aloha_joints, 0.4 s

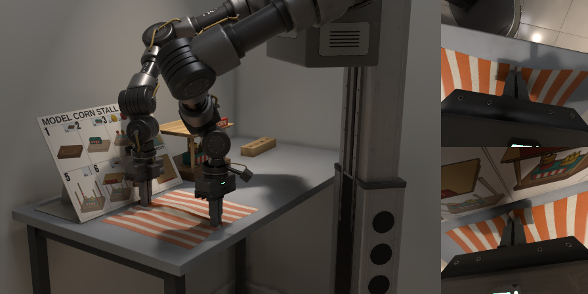R joints 69 9 -120 72 -52 -10 23, 489 -123 13, 0 0 -100, -74 -68 0, 3. L joints 66 2 -126 98 -56 -29 -42, 318 61 13, 0 0 -100, 73 68 0, 3. Torso joints 906. Base. Camera 522 1332 519, -16 -96 -23, -99 17 0
[1.146, 0.028, -2.206, 1.702, -0.977, -0.500, -0.736, 0.03, 1.210, 0.155, -2.101, 1.251, -0.913, -0.166, 0.393, 0.03, 0.906, 0.000, 0.000, 0.000]

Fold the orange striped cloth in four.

[1.190, 0.042, -2.183, 1.773, -1.021, -0.492, -0.684, 0.05, 1.250, 0.167, -2.077, 1.309, -0.957, -0.168, 0.427, 0.05, 0.906, 0.000, 0.000, 0.001]
